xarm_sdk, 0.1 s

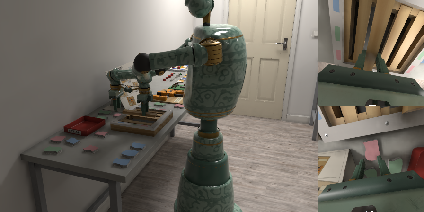R 559 -163 62, 0 -2 -100, 28 96 -2, 36. L 370 -7 84, 0 0 -100, -33 -94 0, 29. Base. Camera 235 1647 708, 3 -94 -33, -100 -3 -1
right.set_servo_cartesian([558.9, -162.6, 61.6, -178.6, 0.3, 163.5])
right.set_gripper_position(279)
left.set_servo_cartesian([370.1, -7.0, 84.1, -179.8, 0.1, -19.3])
left.set_gripper_position(224)
base.move(0.0, 0.0, 0.0)

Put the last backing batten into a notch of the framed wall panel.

right.set_servo_cartesian([558.6, -161.9, 59.0, -178.7, 0.5, 163.5])
left.set_servo_cartesian([369.2, -8.4, 74.7, -179.9, 0.0, -19.3])
left.set_gripper_position(3)
base.move(0.1, 0.1, 0.0)
